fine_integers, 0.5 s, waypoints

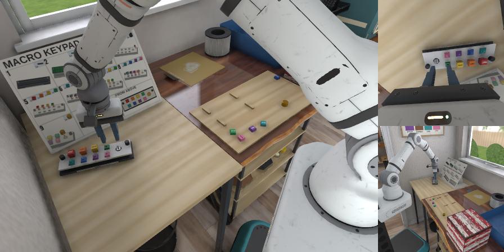R 656 72 73, 1 0 -100, 73 68 1, 28. Base. Camera 202 366 577, 37 -61 -70, -87 -49 -4
65613,7171,7287,12475,28714,117,2775,0,0,0

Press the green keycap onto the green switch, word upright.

49766,-5848,7136,14674,27661,105,2775,15,-5,1
